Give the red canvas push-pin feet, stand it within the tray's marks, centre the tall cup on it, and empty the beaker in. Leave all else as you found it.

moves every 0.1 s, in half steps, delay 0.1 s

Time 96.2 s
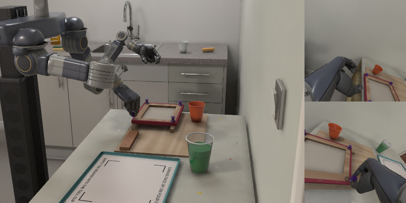C518 R479641643508599512583500444001t515534624i516556626m506545563r490542556l478542551e454580575 L499603733519556419403501477042t515482624i524425626m506425625r490460566l479461559e420635743

R510508509
R502508501e502496507
R497508497e501498504
R496508499
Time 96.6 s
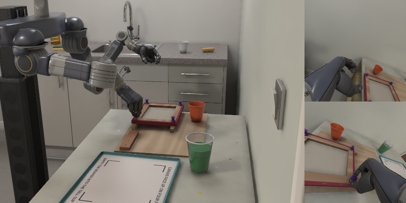C518 R480643644509599512583500444001t515534624i516556626m506545563r490542556l478542551e454580577 L499603733519556419403500477042t515482624i524425626m506425625r490460566l479461559e420635743

R498508499
R498508499
hold
R499506498
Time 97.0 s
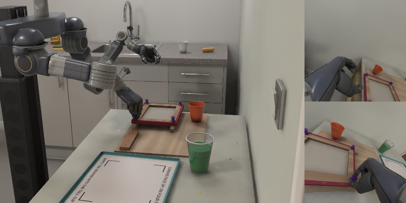C518 R480644644509599512583500444001t515534624i516556626m506545563r490542556l478542551e454581577 L498603733520556419403501477042t515482624i524425626m506425625r490460566l479461559e420635743

hold
hold
R497508497t503516495i503484494r500501500l501500501
R497512497t504527489i505474487m500500501r500500501
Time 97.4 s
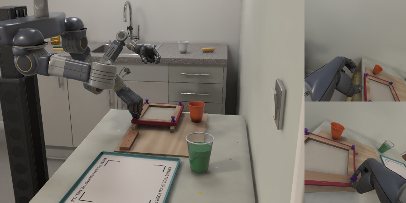C518 R480644644509599512583500444001t515534624i516556626m506545563r490542556l478542551e454581577 L498603733520556419403501477042t515482624i524425626m506425625r490460566l479461559e420635743

R497516497t505536483i507466480
R497518497
R497516497r500501499
R497520497m500500499
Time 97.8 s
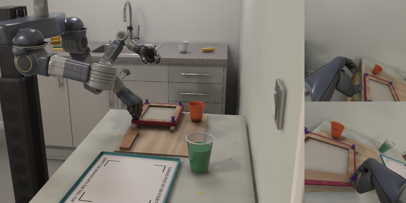C518 R480646644509599513583499444000t515535624i517555625m506545564r490542557l478542551e454582577 L498603733520556419403501477042t515482624i524425626m506425625r490460566l479461559e420635743

hold
R497520497
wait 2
R497518497t503528488i505473486
R497512497t501510497i501490496
R499506498t500499500i500501500
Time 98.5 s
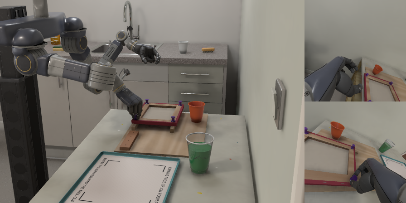C518 R480646644509599513583499444000t515535624i517555625m506545563r490543556l478542551e454582576 L498603733520556419403501477042t515482624i524425626m506425625r490460566l479461559e420635743

R499500498t500498500i500502500
R499498498t500497500i500503500
R498498499t501497500i500504500
R496492499t501490500i499514500m500499505r500498504l500499501
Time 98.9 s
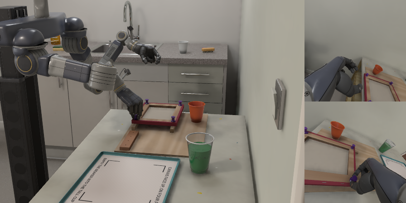C518 R480645644508599512583500444005t514531624i516557625m506545563r490543556l478542551e454582577 L499603733519556419403500477042t515482624i524425626m506425625r490460566l479461559e420635743

R496482499i499512500m500499504r500499504l501497503e502486501
R494472500t500496500i499508500m500499507r500498506l501498505e503478503
R490468506m500500504r500500504l500499503
R480476511m500501504l500500502
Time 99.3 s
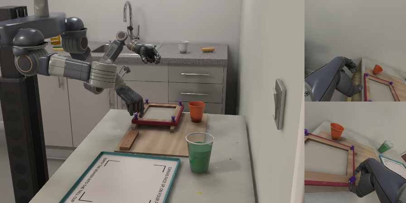C518 R480641645509599512583500444019t515523624i515569626m506543569r490541562l479539555e454579577 L499603733519556419403501477042t515482624i524425626m506425625r490460566l479461559e420635743

R473488516m500501503r500500502l500500502
R478502513m500500502r500500502
R486512507m500500502l500500502
R494518500m500500502r500499501l500500502
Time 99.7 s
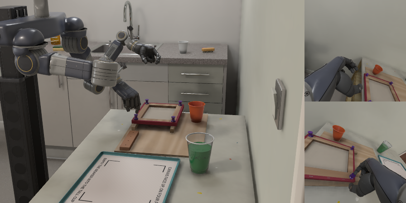C518 R476639647509599512583500444018t515524624i515570626m506544572r490541564l479539557e455579580 L498603733520556419403501477042t515482624i524425626m506425625r490460566l479461559e420635743

R496520499r500499501
R496524499m500500501
R496524499
R494524500
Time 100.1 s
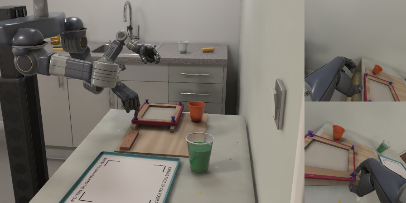C518 R476640648511599512583498444017t515524624i515568625m507544574r490540566l478539559e455581581 L498602733520556419403501477042t515482624i524425626m506425625r490460566l479461559e420635743

R494524500i499503501
hold
hold
R494516500 L500504494501502496500t500498500i500502500m500501500
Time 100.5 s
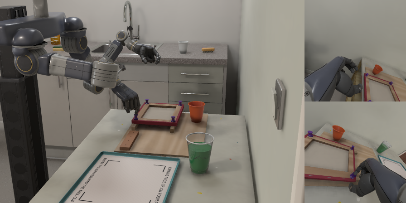C518 R476640648511599511582497444017t515524624i515567624m507544574r490540566l478539559e455581581 L498603733520556419403501477042t515482624i524425626m506425625r490460566l479461559e420635743

R494506500i500504502e500496500 L503510490503506490500t500493499i500504499m500503499r500500498l500500499
R495484497e500486494 L507516483505512481500t500498500i500502500m500501500r501500500l500500501
R493462488505500505500i500503502e495478480 L508522479509518473500t500501500i500499500r500500501
R492450467511498507500i500499500 L509526475510520470500t500503501r500500501l500500501
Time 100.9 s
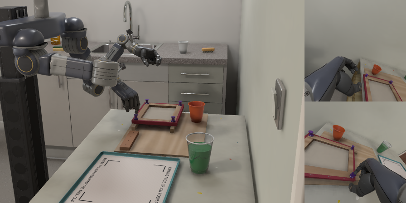C518 R475637647508599513583500444019t515524624i515572626m507544574r490540566l478539559e455578579 L500607730520556420402514486037t515478624i524427625m506426625r491460566l479461560e419638739

R488452443516496510500i500498499 L509528473508520469500i500499500
R490460421524496511500 L509530473508520469500
R494466407531496508500e398506356 L509532473508520469500
R496462400535496501500e363514355 L509532475510522470500
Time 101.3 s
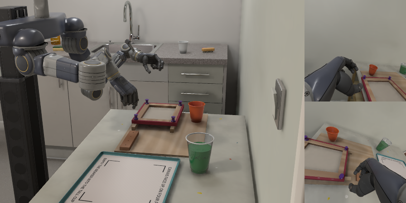C518 R473627632501596530584516448018t515524624i515570625m507544574r490540566l478539559e440577553 L503614725520557420407537503039t515480625i524426625m506426625r490460566l478461560e417641732

R500456394536496495500e334528372 L509530475511522468500
R504452393534498488500e323532403 L509530475509520467500
R504452391531500484500 L511532476508520469500
R502454391526502480500 L512532478510520470500
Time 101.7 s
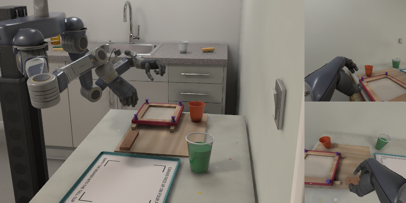C518 R474618612505586551586522454018t515524624i515570625m507544574r490540566l478539559e413581534 L505620720521557421419555518039t515480625i524426625m506426625r490460566l478461560e417641730

R501454388523504477500 L510530478510520470500
R495456387519504476500e361546510 L510532478508520469500
R489458387517506476500e378544523 L511532476509522467500
R482462390513508475500e397548535 L511530476511522468500
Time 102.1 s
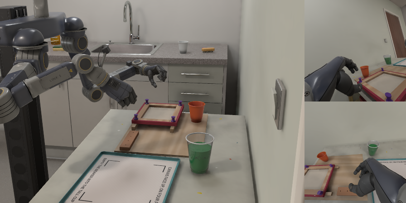C518 R474606585523572565588513454018t515524624i515570625m507544574r490540566l478539559e372594533 L508628714522557421441572536039t515480625i524426625m506426625r490460566l478461560e420641730

R479466395511510476500e419548538 L510530478510520470500
R475472408508510479500e438540537 L512532478508520469500
R477478425505510483500e456532532 L513532476508520469500
R484486452501506488500 L510528478508518471500
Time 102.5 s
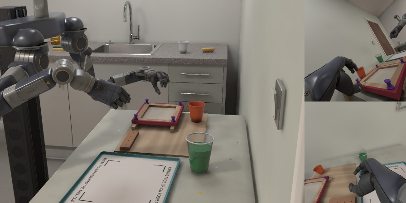C518 R471600567538563567586503449018t515524624i515570625m507544574r490540566l478539559e359602539 L511634709523558422463580548039t515480625i524426625m506426625r490460566l478461560e424640731

R490494477 L507524481507516475500
R496498493 L505518489507512483500
R498498499500502500500 L502510494505506491500
hold
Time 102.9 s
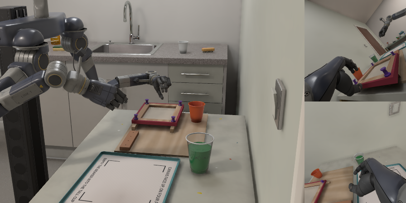C518 R469599561542562567585500447018t515524624i515570625m507544574r490540566l478539559e356605542 L513639705524558422482582555039t515480625i524426625m506426625r490460566l478461560e429638733

hold
hold
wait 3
R498500501
R499500504 L499500502
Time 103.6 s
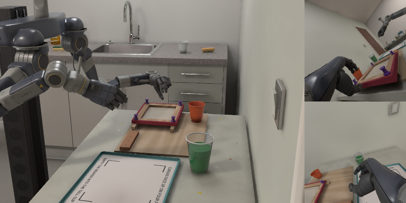C518 R469599561542562567585500447018t515524624i515570625m507544574r490540566l478539559e356605542 L513639705524558422482582555039t515480625i524426625m506426625r490460566l478461560e429638733

hold
L499498502
hold
hold
L499508496
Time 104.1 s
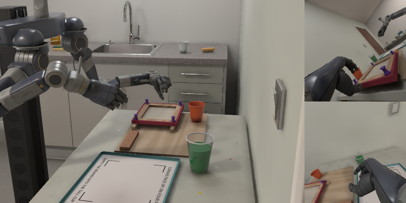C518 R470599562542562567585500447018t515524624i515570625m507544574r490540566l478539559e356605542 L513639706524558422482582555039t515480625i524426625m506426625r490460566l478461560e430637733

L503520490499500498500
L505534483
L508540477
L508538477
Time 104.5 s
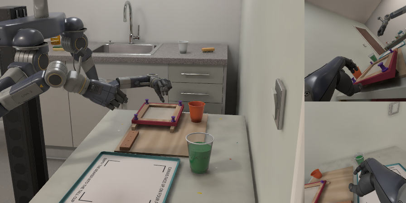C518 R469599562542562567585500447018t515524624i515570625m507544574r490540566l478539559e356605542 L514643703525557422483582554039t515480625i524426625m506426625r490460566l478461560e430638732

L506528479
L499516479
L496508476
L494502476e491504495
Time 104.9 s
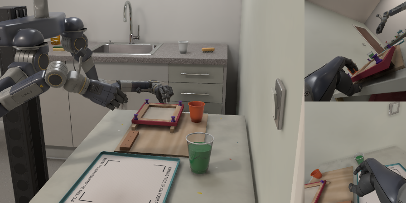C518 R470599562542562567585500447018t515524624i515570625m507544574r490540566l478539559e356605542 L515650698525557422483582554039t515480625i524426625m506426625r490460566l478461560e430638730

L492500475
L493500479
L493498481
L495492488497502497500
